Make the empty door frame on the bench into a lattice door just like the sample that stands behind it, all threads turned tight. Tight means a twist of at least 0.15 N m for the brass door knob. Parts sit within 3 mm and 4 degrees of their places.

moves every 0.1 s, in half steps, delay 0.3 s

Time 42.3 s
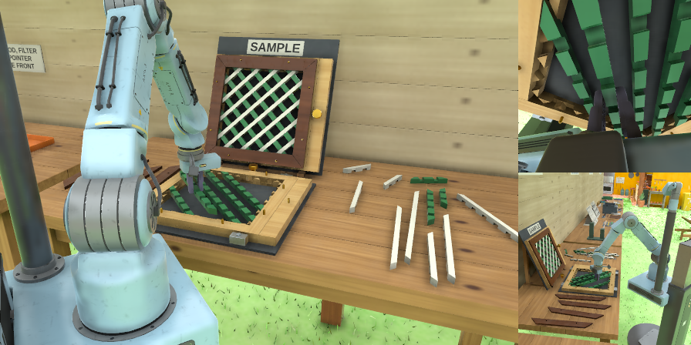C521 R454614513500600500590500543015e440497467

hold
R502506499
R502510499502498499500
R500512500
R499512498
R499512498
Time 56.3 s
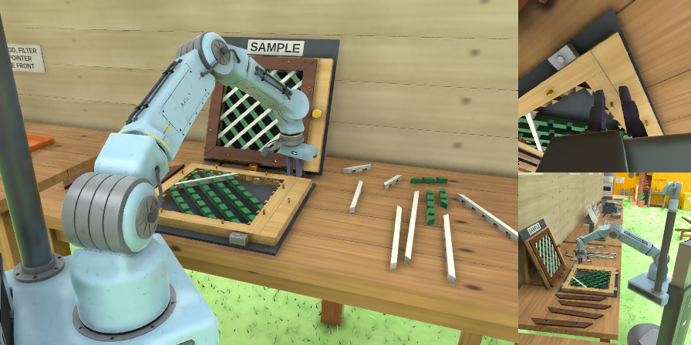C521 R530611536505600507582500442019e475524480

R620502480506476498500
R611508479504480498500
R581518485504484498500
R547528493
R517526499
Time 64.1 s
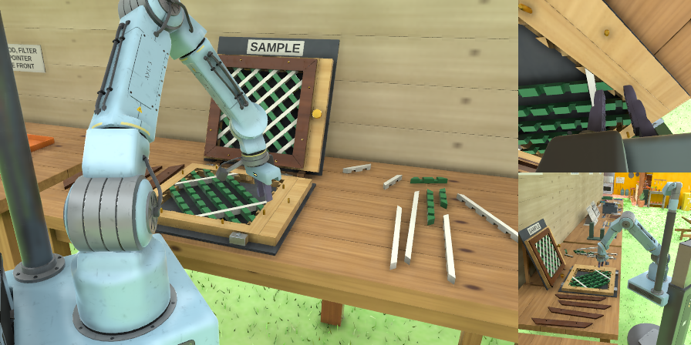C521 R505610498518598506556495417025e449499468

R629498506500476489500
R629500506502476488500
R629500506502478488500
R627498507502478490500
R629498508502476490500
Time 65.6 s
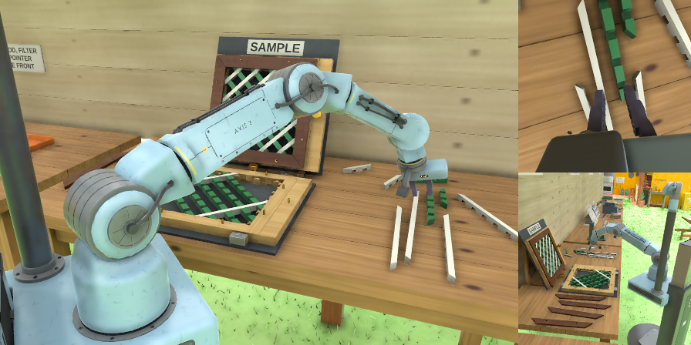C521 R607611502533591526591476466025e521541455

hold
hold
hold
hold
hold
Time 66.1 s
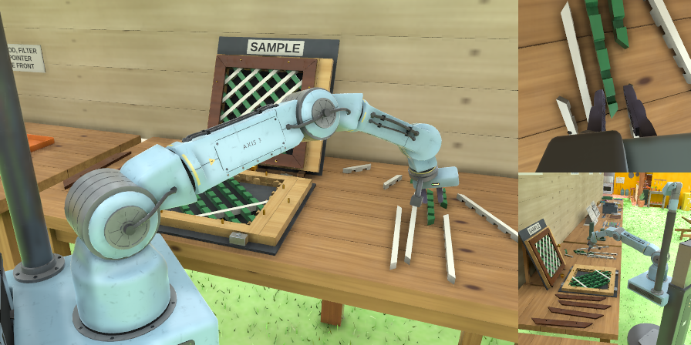C521 R610616502534590528592476468025e523545454

R501518502
R501534502500498500500
R500538500
R500530500
R502520499
R504512498500500500475
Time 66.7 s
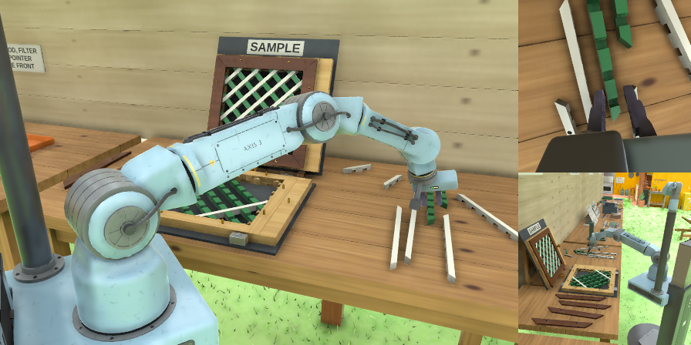C521 R610620503533590528592476468025e524549454

R504504498
R502502499
hold
hold
hold
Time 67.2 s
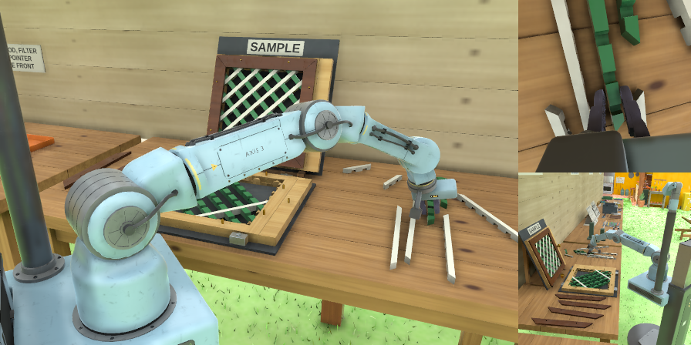C521 R611624503533590528592476469018e525551454

R500496500
R496466500
R486434502500498500500
R452428510501490502500
R420446517502484506500
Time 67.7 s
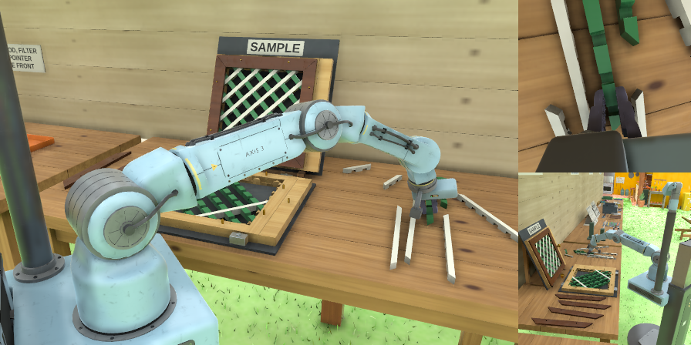C521 R611622502533590528592476468015e524549454

R394466521501480506500
R379484521501476508500
R369496525501472508500
R371500524499472509500e457438496
R369500523499474509500e458446498
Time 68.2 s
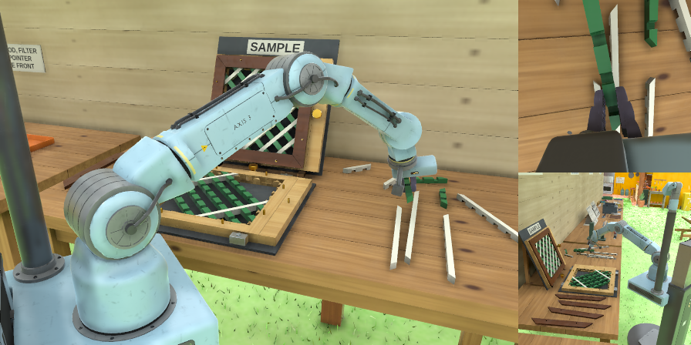C521 R588609507525591534596480482015e514524453

R367502524499474509500e461452495
R369500523499474509500e464458496
R370500522499474509500e465464500
R369502523499472509500
R370502522498474510500
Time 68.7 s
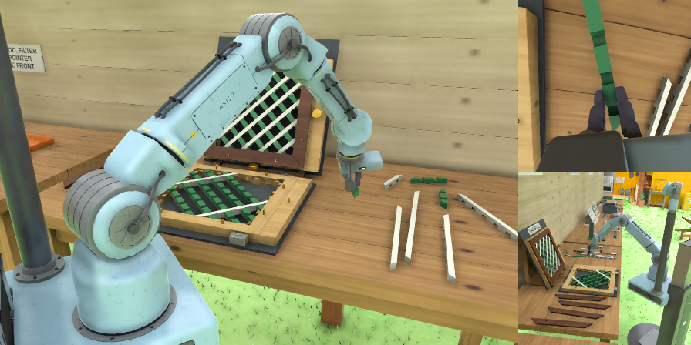C521 R557609512511592538599486504015e505511452

R370500522498474510500
R370500522498474510500
R378502519497474508500
R388504517496476506500
R417510514498484505500
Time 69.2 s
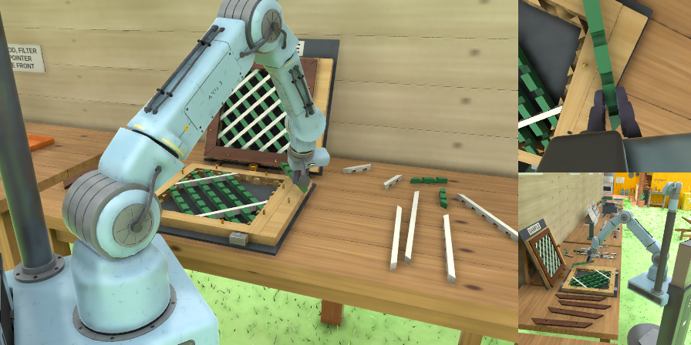C521 R518609519492593537595496531015e493502453

R456520508500492504500
R482522503
R494512501500498500500
hold
R502502499
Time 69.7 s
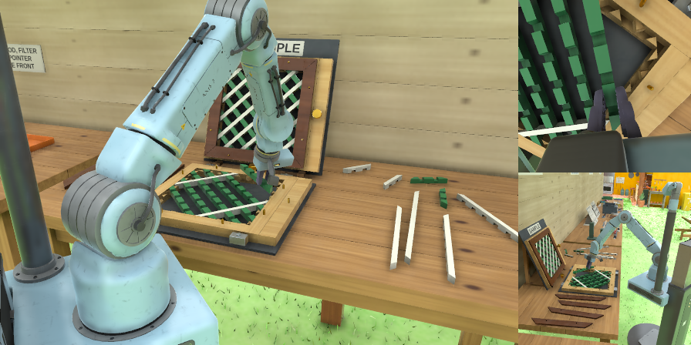C521 R500612522484593534590500543015e489501456

hold
hold
R500510500503500497500
R500518500505500496500
R500518500
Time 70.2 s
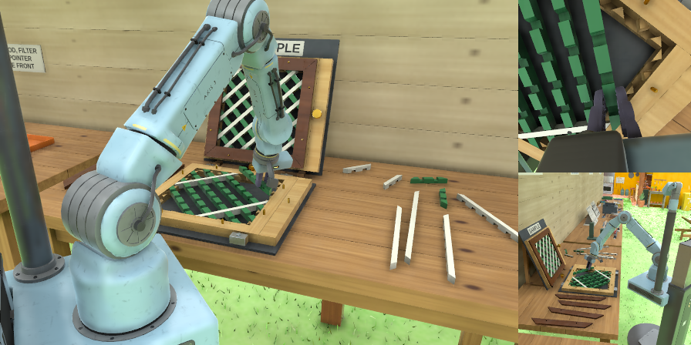C521 R499613522484593534590500543015e489502457

R500512500
R501510502
R503508501
R503510501
R500512500
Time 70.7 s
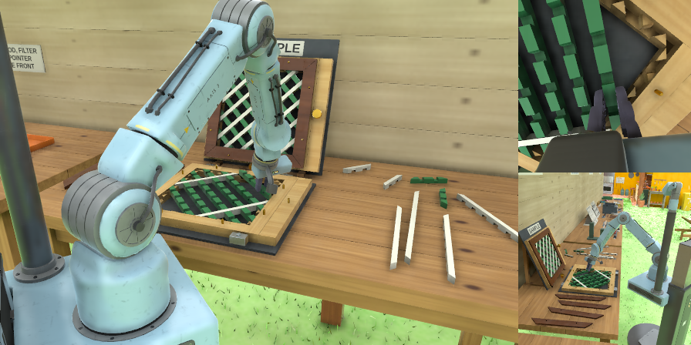C521 R499617522486592535590497544015e491504457

R501516502
R501514502
hold
hold
R502506499500500500510
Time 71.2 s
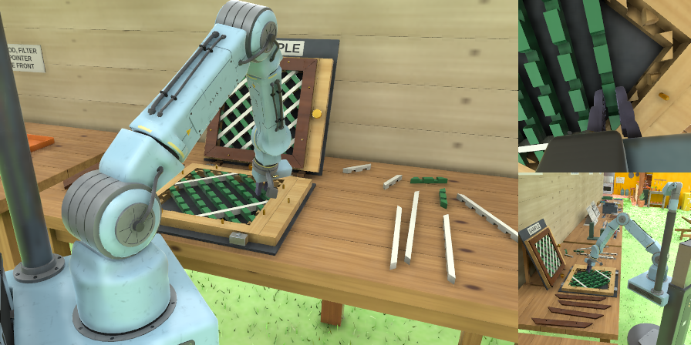C521 R499620522486592535590497543015e493507458

R502506499499500498508
hold
hold
R500500500
R497498499
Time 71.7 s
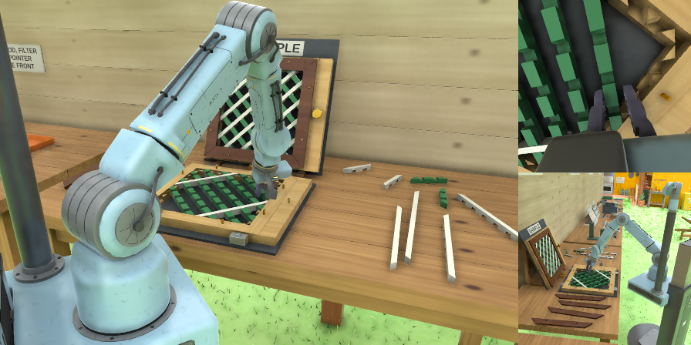C521 R499621522486593535590497543025e493507459

R496488500
R496472500e482480493
R507460495500502500500e477472488
R519454488497506499500
R546464474495512498495
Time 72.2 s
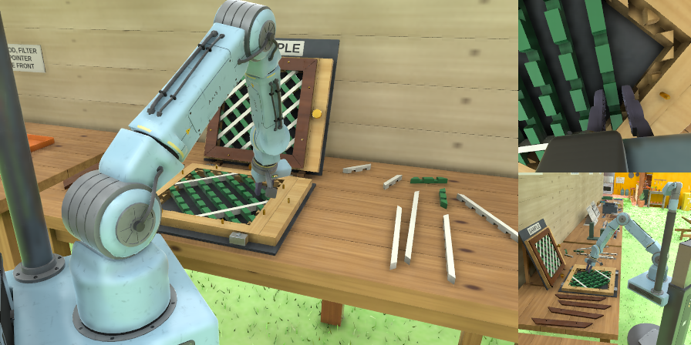C521 R499618522486593535590497543023e491505458

R579482456490522498500
R603498441486528497500
R607502439486528497500
R605502440486528497500
R606502438486530497500
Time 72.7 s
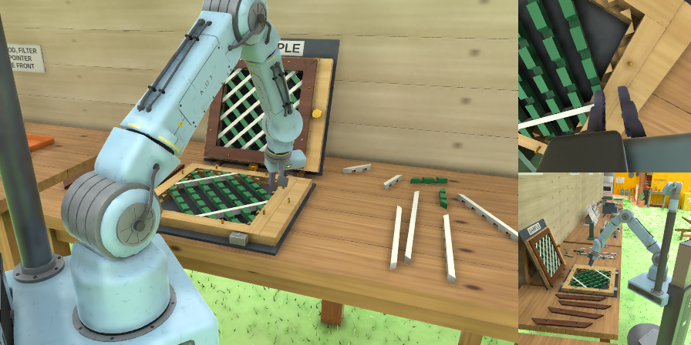C521 R512610515492595532595497532018e488499454

R605502440485530500500
R606502438485530500500e525524507
R606502438485528500500e527528508
R602500439486528502500
R604500438486530502500
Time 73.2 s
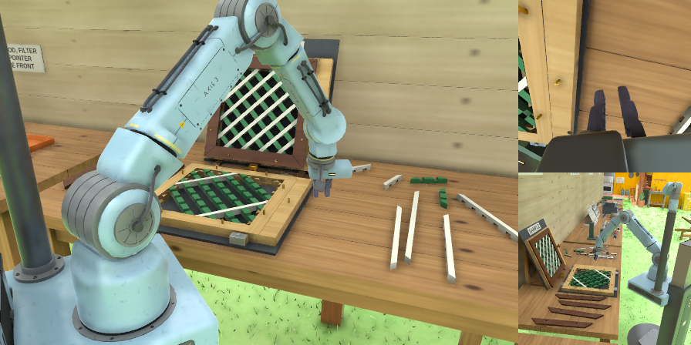C521 R540611498500598519600499505018e494502453

R604502438486530502500
R596506444486526504500
R588512447489524505500
R566520461492518501500
R534530479496510500500
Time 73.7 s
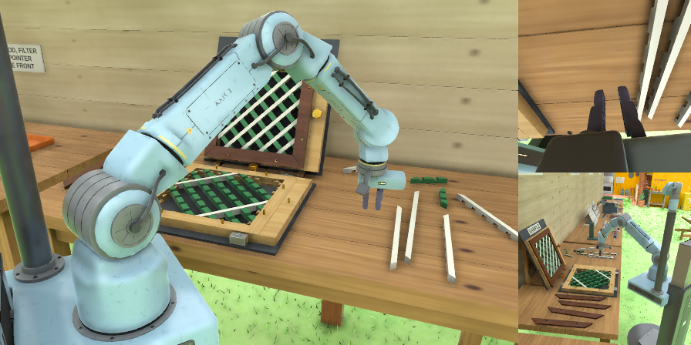C521 R568611481502600506598500478018e504511453

R510528493498504501500
R502516499
R500506500
hold
hold
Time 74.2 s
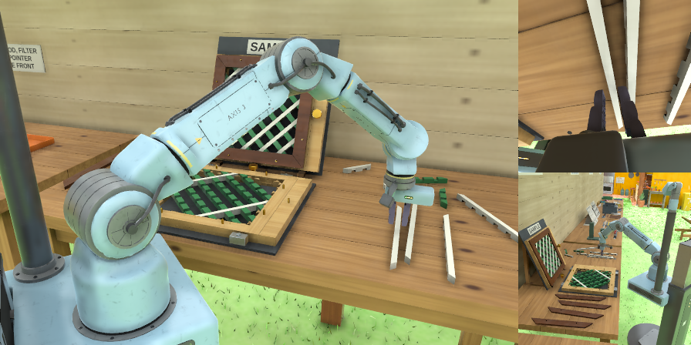C521 R580617474500600500594500467018e514522452

hold
R500514500
R503528501
R503532501
R500528500
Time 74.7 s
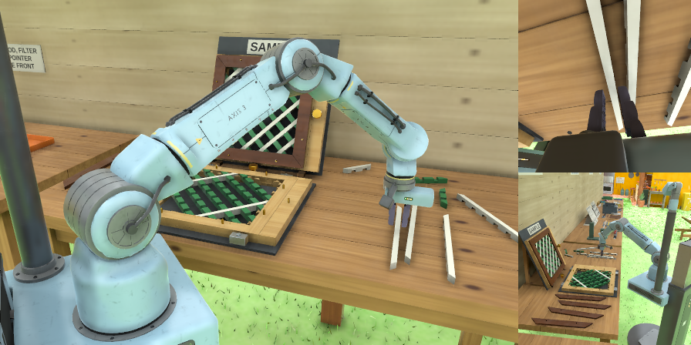C521 R580617474500600500594500467018e514523452

R502520499
R504514498499500498482
R504506498
hold
hold
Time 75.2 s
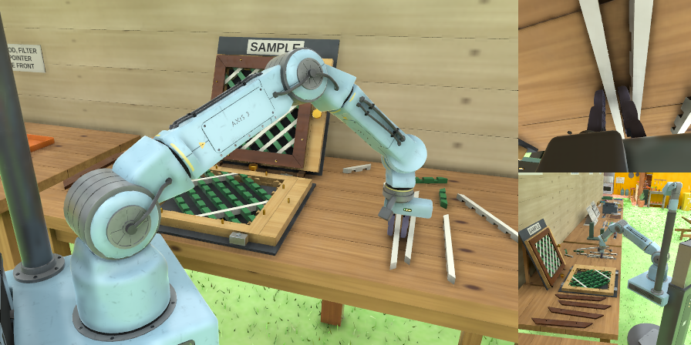C521 R580625474500600500594500467018e516528453

hold
hold
R500494500e493498505
R496464502
R484434504501502502500
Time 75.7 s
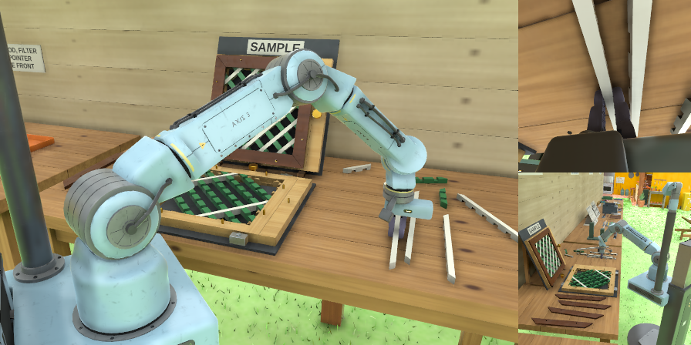C521 R581625474501600500594499467011e516528453

R448430516500510500500
R412446529500520500500
R388472537498524501500
R381490537499526503500
R377500537501526502500e413462535
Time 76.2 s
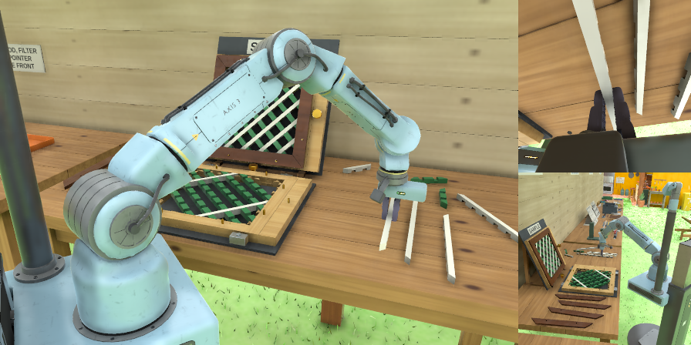C521 R573613476501600500592499462011e510519454

R379500536500526500500
R379500538500526500500
R379502538498526501500
R378502539498526501500
R378500539500526500500
